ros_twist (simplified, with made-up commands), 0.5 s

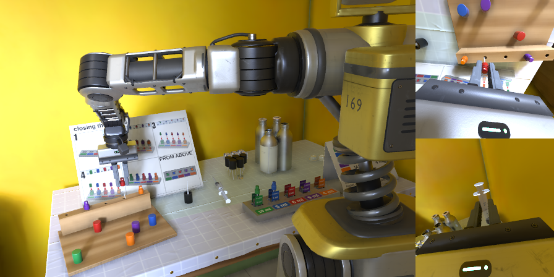R 539 -291 1045, 100 0 -2, 0 -100 0, 15. L 379 550 871, 0 0 -100, -16 99 0, 15. Base. Camera -532 367 1293, 94 -9 -31, -11 -99 -4

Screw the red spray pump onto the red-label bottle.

right_twist: {linear: {x: 0.000, y: 0.000, z: 0.000}, angular: {x: 0.00, y: 0.00, z: 0.00}}
right_gripper: {position: 0.000}
left_twist: {linear: {x: -0.003, y: -0.166, z: 0.104}, angular: {x: 0.01, y: 0.00, z: 0.40}}
left_gripper: {position: 0.008}
cmd_vel: {linear: {x: 0.000, y: 0.000}, angular: {z: 0.000}}
